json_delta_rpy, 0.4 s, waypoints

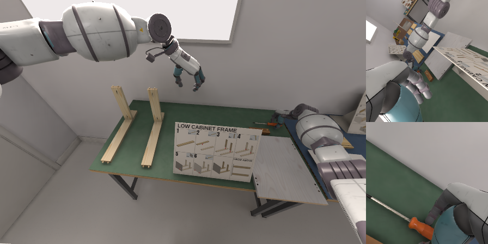R 821 -656 823, 0 1 -100, 100 -9 0, 24, tips 22 27 154, 22 88 155, 9 54 93. L 686 0 1212, 29 -1 -96, 19 98 5, 50, tips 22 -23 153, 34 -93 154, 9 -94 154. Base. Head 2 46. Camera 125 3 1538, 70 3 -72, 4 -100 0

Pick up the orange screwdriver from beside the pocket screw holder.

{"right": {"position": {"x": 0.1, "y": 0.0, "z": -1.9}, "grip": 0.19, "thumb": {"thumb_x": -0.1, "thumb_y": 1.0, "thumb_z": -1.0}, "index": {"index_x": -0.5, "index_y": -0.6, "index_z": -0.1}, "middle": {"middle_x": -0.1, "middle_y": -0.1, "middle_z": 0.7}}, "left": {"position": {"x": 0.1, "y": 0.0, "z": -0.1}, "thumb": {"thumb_x": 0.3, "thumb_y": -0.1, "thumb_z": -0.2}, "index": {"index_x": -0.1, "index_y": -0.3, "index_z": 0.0}, "middle": {"middle_x": 0.0, "middle_y": -0.3, "middle_z": -0.3}}, "base": {"forward": 0.0, "left": 0.1, "turn_left": 0.0}}
